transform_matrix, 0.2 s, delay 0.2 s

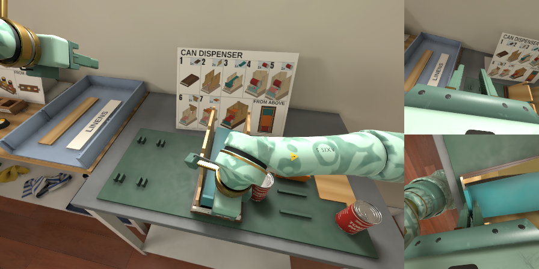R 345 11 76, 5 13 -99, 100 0 5, 7. L 504 367 325, 82 1 -57, 2 -100 0, 36. Base. Camera 163 16 507, 67 14 -73, 20 -98 0
right matrix: -0.007 0.999 0.047 0.345 0.992 0.001 0.130 0.011 0.130 0.048 -0.990 0.076; gripper: 0.007
left matrix: 0.574 0.016 0.819 0.504 0.008 -1.000 0.014 0.367 0.819 -0.002 -0.574 0.325; gripper: 0.036
base: 0.000 0.000 0.000

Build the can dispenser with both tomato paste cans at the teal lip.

right matrix: -0.008 0.998 0.057 0.344 0.992 0.001 0.123 0.008 0.122 0.057 -0.991 0.072; gripper: 0.000
left matrix: 0.573 0.016 0.819 0.503 0.008 -1.000 0.014 0.367 0.819 -0.002 -0.573 0.325
